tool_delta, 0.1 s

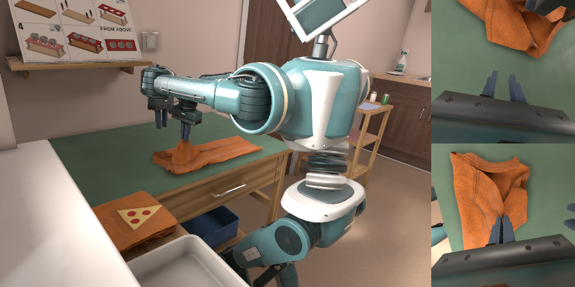R -94 423 1036, -7 99 7, -85 -10 52, 3. L -201 410 1123, 2 100 -5, -52 -3 -85, 26. Base. Camera 516, 3 39 92, 100 -7 0

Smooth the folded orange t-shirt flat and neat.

R502493494494498503502 L507494502499502488500 B500500500
